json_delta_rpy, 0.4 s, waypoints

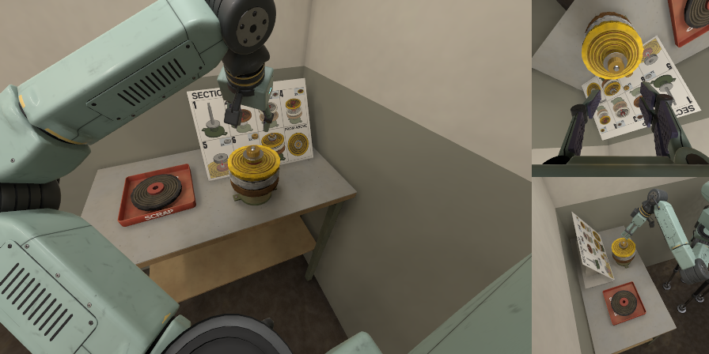R 631 -197 1094, 48 -23 -85, 64 75 16, 62. Camera 230 -37 1315, 66 -32 -68, -44 -90 0

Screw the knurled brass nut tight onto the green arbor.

{"arm": {"position": {"x": -26.7, "y": 13.1, "z": 21.3}, "rotation": {"roll": -6.6, "pitch": -13.4, "yaw": 0.8}}}
